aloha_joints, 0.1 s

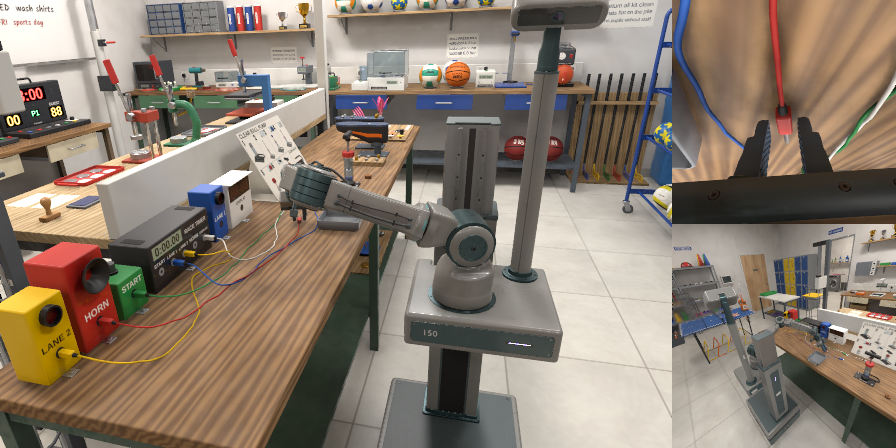R joints 74 69 -75 89 63 43 7, -298 -553 21, -53 -16 -83, 30 -95 0, 25. Torso joints 418. Base. Camera 1101 -25 618, -89 -25 -39, -26 97 -4
[1.291, 1.199, -1.305, 1.558, 1.108, 0.746, 0.123, 0.22, 0.418, 0.000, 0.000, 0.000]

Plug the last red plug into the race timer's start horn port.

[1.295, 1.201, -1.299, 1.557, 1.112, 0.741, 0.121, 0.22, 0.418, 0.000, 0.000, 0.000]
